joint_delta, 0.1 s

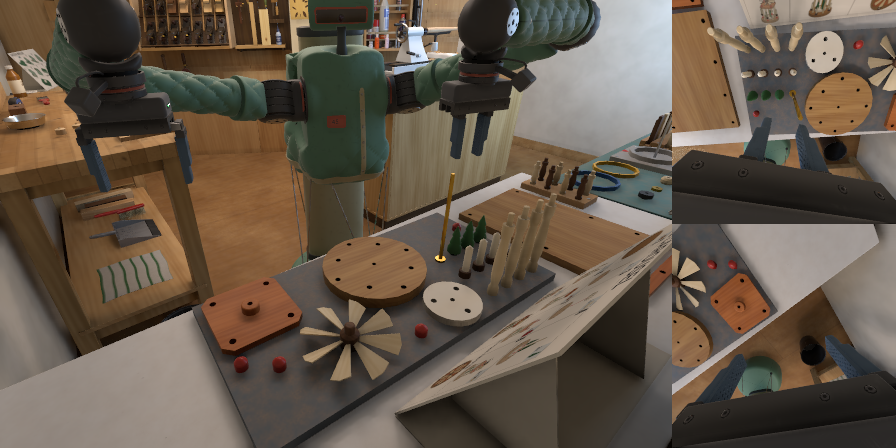R joints 116 58 -100 85 -77 104 -153, 817 -493 1068, 0 0 -100, 0 -100 0, 110. L joints 119 29 -103 91 115 -91 64, 802 57 1058, 0 1 -100, 9 -100 -1, 35. Torso joints 471. Camera 1395 -320 1287, -85 18 -50, 22 98 -2

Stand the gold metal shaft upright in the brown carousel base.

R501499500501500501501500 L490477503485496510511500
